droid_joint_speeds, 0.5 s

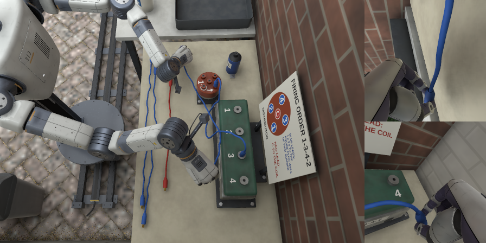R joints 57 12 1 72 -19 -91 32, 724 -406 194, 13 -8 -99, 67 -72 15, 4, tips 16 33 124, 16 59 125, 7 45 62, -10 43 56, -22 42 51. L joints 81 7 -106 64 43 -110 65, 618 167 45, -31 70 -65, -91 -42 -1, 4, tips 15 -33 124, 16 -59 125, 7 -44 65, -10 -41 57, -21 -41 52. Torso joints 623. Base. Camera 666 -543 1031, -3 36 -93, 100 0 -3

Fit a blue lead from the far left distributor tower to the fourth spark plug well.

[0.00, 0.00, 0.00, 0.00, 0.00, 0.00, 0.00, 1.00, 0.000, 0.000, 0.000, 0.000, 0.000, 0.000, 0.000, 0.000, 0.000, 0.000, 0.000, 0.000, 0.000, 0.000, 0.000, 0.36, 0.21, -0.01, 0.59, 0.46, -0.07, 0.65, 1.00, 0.000, 0.000, 0.000, 0.000, 0.000, 0.000, 0.000, -0.001, -0.002, -0.001, -0.004, -0.004, -0.001, -0.002, -0.002, 0.000, 0.000, 0.000, 0.000]
